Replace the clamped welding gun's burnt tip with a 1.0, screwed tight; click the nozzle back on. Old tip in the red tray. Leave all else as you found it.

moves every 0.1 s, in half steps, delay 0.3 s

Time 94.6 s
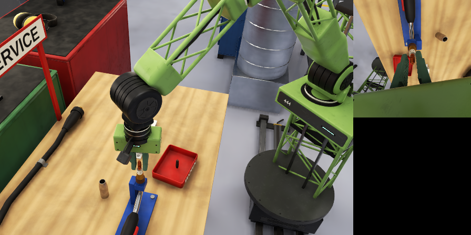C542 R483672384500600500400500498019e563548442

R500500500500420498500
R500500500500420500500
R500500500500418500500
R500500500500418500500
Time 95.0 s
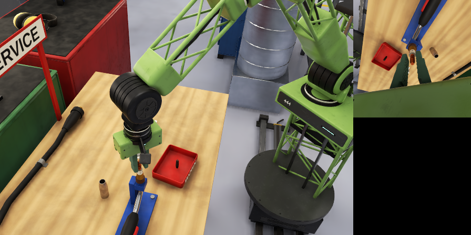C542 R483672384501600500419500441019e562549442

R500500500500420500500
R502498500500420500500
R500500500500418500500
R498502500500418500500
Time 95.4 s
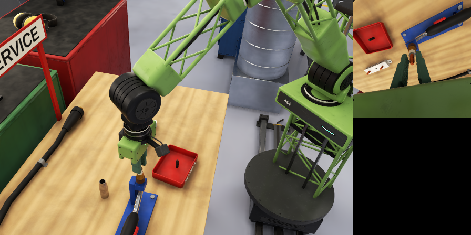C542 R483672384500600500468500405019e562549442

R500500500500420500500
R500500500500420500500
R500500500500418500500
R500500500500418500500
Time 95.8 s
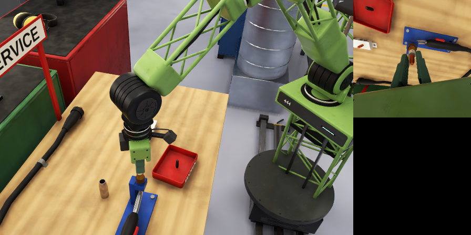C542 R483672384500600500528500404019e562549442

R500500500500420500500
R500500500500420500500
R500500500500418500500
R500500500500418500500
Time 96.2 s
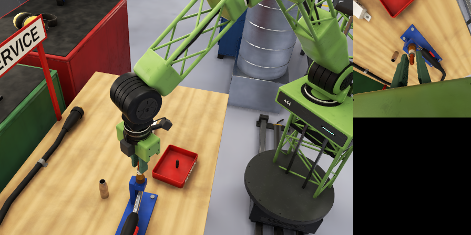C542 R483672384500600500578500438019e562549442

R500500500500420500500
R500500500500420500500
R500500500500418500500
R500500500500418500500
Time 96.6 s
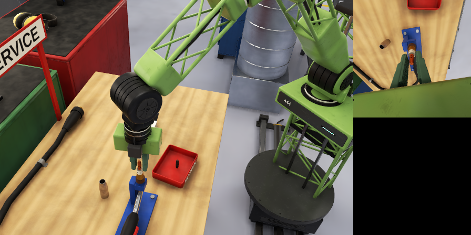C542 R483672384500600500600500494019e563548442

R500500500500420500500
R500500500500420500500
R500500500500418500500
R500500500500418500500
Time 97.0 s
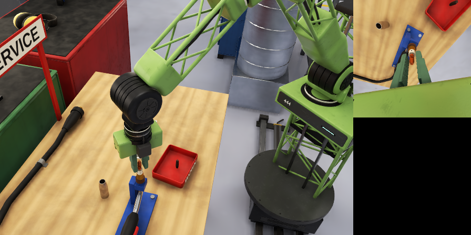C542 R483672384500600500585500553019e563548442

R500500500500420500500
R500500500500440500481
R500500500500500500500
R500500500500556500500
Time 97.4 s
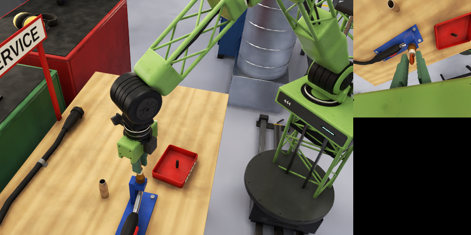C542 R483672384500600500539500592019e563548442

R500500500500578500500
R500500500500582500500
R500500500500582500500
R500500502500582500500
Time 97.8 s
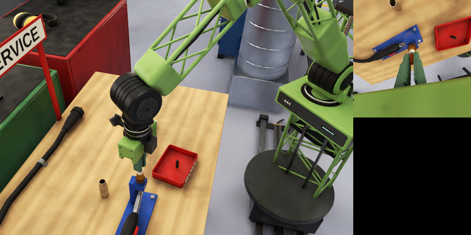C542 R483672384500600500548500588009e563548442

R500500502500580500500
R500500502500580500500
R500500502500582500500
R500500502502582500500
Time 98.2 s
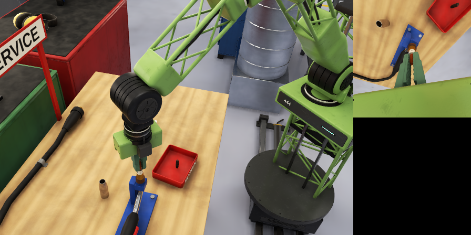C542 R483672383500600500590500544008e562549442

R500500502502580500500
R500498502500580500500
R502498502500582500500
R502498502500582500500
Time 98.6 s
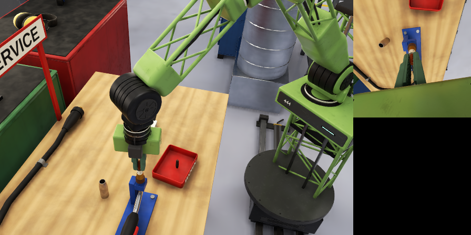C542 R482672383500600500599500484008e562549442

R502498502500580500500
R502498502500580500500
R502498502500582500500
R502498502500582500500
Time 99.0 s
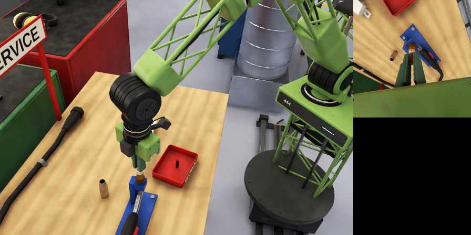C542 R482672384500600500572500430008e562549442

R502498502500580500500
R502498502500580500500
R502498500500582500500
R502498500500582500500
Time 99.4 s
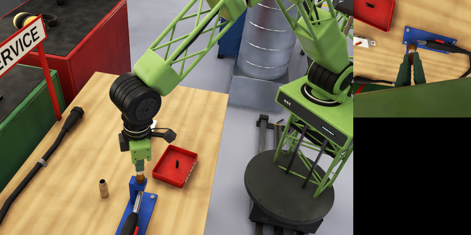C542 R482672384500600500519500402008e562549442

R502498500500580500500
R502498500500580500500
R502498500500582500500
R502500500500582500500
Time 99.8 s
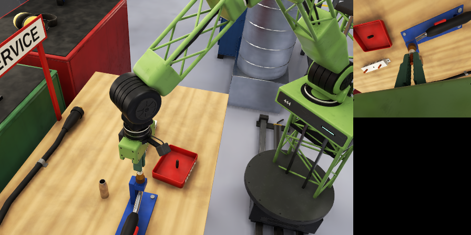C542 R482672384500600500459500409008e562549442

R502500500500580500500
R502500500500580500500
R502500500500582500500
R502500500500582500500
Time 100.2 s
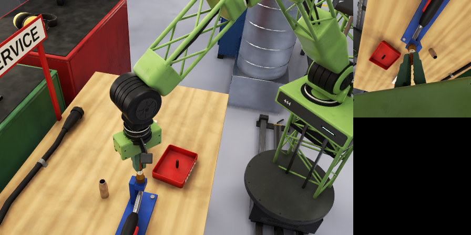C542 R482672384500600500418500443008e562549442

R502500498500580500500
R502500498500580500500
R500500498500582500500
R500500500500582500500
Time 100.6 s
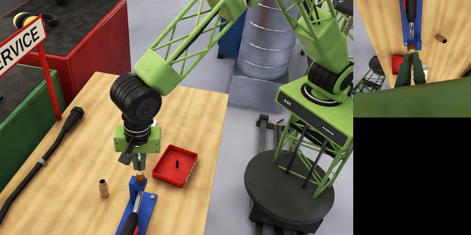C542 R482672384500600500400500508008e562549442

R500500500500566500500
R500500498500534500500
hold
hold
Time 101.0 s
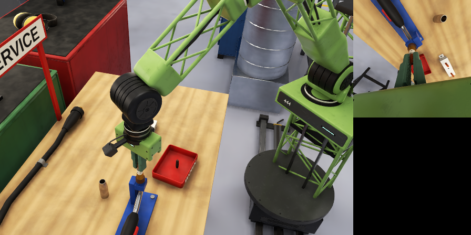C542 R483672384500600500422500563008e562549442

R500498500500464500511
R500498500500430500500
R500500500500418500500
R500502498500418500500
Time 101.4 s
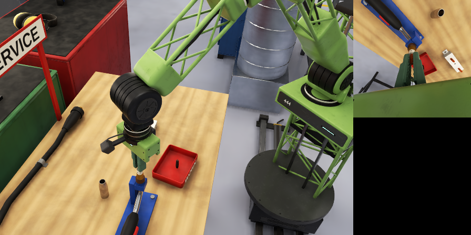C542 R483672384500600500426500567008e562549442

R500500500500420500500
R500498500500420500500
R500500500500418500500
R500502500500418500500
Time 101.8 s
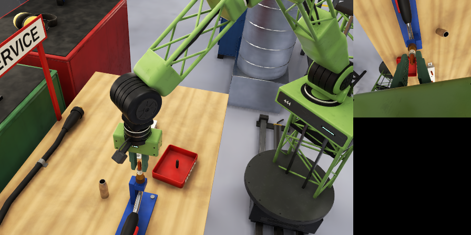C542 R483672383500600500401500513019e562549442

R500500500500420498500
R500498500500420498500
R500500500500418500500
R500500500500418500500
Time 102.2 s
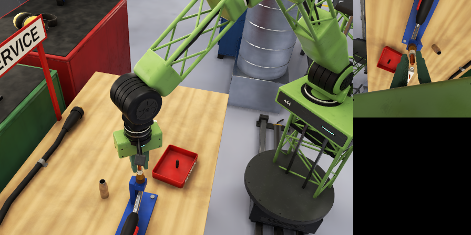C542 R483672384500600500408500460019e562549442

R500500500500420500500
R500502500500420500500
R502500500500418500500
R500498500500418500500
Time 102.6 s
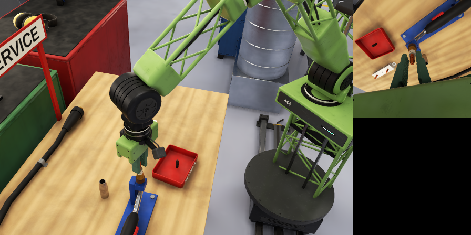C542 R483672384501600500454500411019e562549442

R500500500500420500500
R500500500500420500500
R500500500500418500500
R500500500500418500500
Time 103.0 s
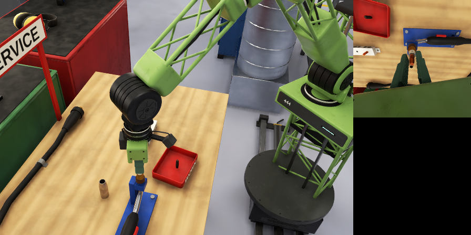C542 R483672384500600500514500401019e562549442

R500500500500420500500
R500500500500420500500
R500500500500418500500
R500500500500418500500
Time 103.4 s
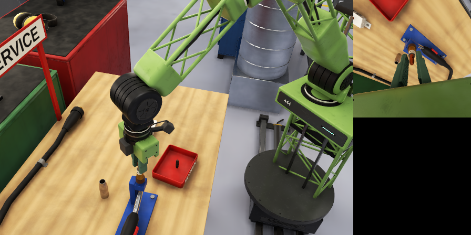C542 R483672384500600500562500422019e562549442

R498500500500420500500
R498500500500420500500
R500500500500420500500
R502500500500418500500
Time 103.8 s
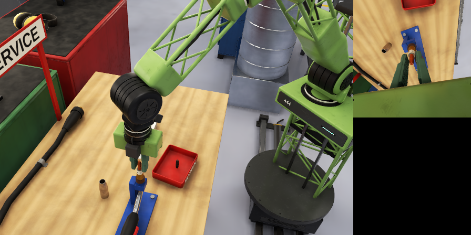C542 R483672384500600500598500479019e562549442

R500500500500418500500
R500500500500420500500
R500500500500420500500
R500500500500418500500
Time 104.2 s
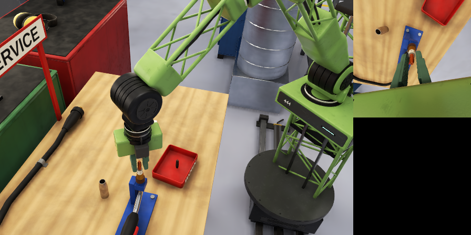C542 R483672384500600500595500532019e563549442

R500500500500418500500
R500500500500420500500
R500500500500440500481
R500500500500500500500
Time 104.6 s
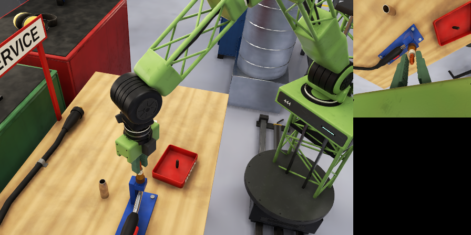C542 R483672384500600500559500580019e562549442

R500500500500556500500
R500500500500578500500
R500500500500582500500
R500498500500582500500
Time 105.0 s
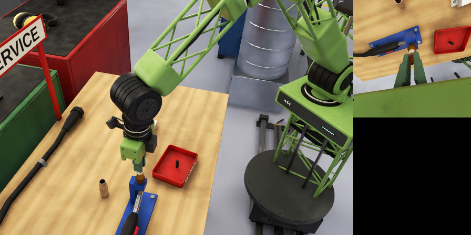C542 R483672384500600500535500594009e562549442

R500498500500580500500
R500498502500580500500
R500498502500582500500
R500498502500582500500
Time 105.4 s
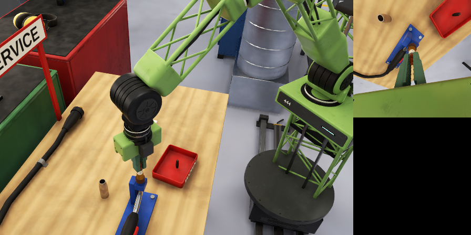C542 R483672384500600500582500557008e562549442

R500498500500580500500
R500498502500580500500
R500498502500582500500
R502498502500582500500
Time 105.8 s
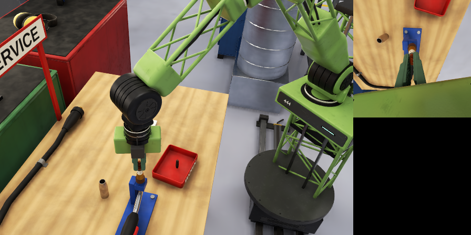C542 R482672384500600500600500499008e562549442

R502498502500582500500
R502498502500580500500
R502498502500580500500
R502498502500582500500
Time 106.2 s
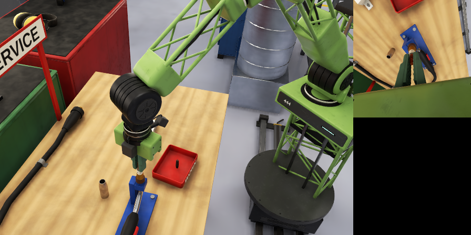C542 R482672384500600500581500442008e562549442

R502498502500582500500
R502498502500580500500
R502498500500580500500
R502498500500582500500
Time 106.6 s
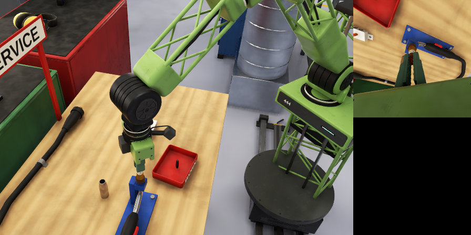C542 R482672384500600500540500409008e562549442

R502498500500582500500
R502498500500580500500
R502498500500580500500
R502498500500582500500
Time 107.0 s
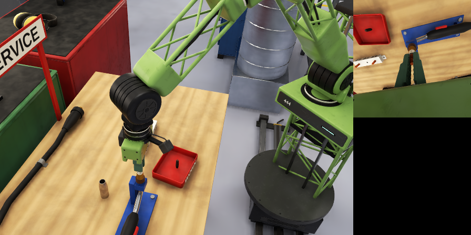C542 R482672384500600500481500402008e562549442

R502498500500582500500
R502498500500582500500
R500498500500582500500
R500498500500582500500
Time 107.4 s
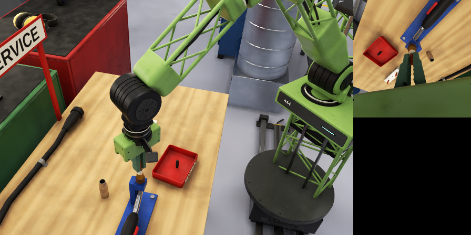C542 R482672384500600500423500436008e562549442

R500498500500582500500
R502498500500582500500
R500500502500582500500
R500500502500582500500
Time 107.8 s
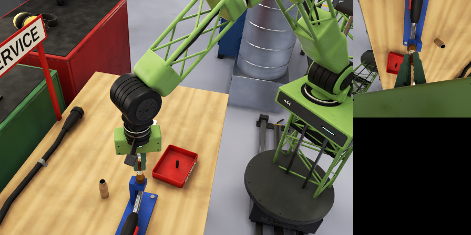C542 R482672383500600500401500484008e562549442

R500500500500582500500
R500500500500566500500
R500500500500534500500
hold
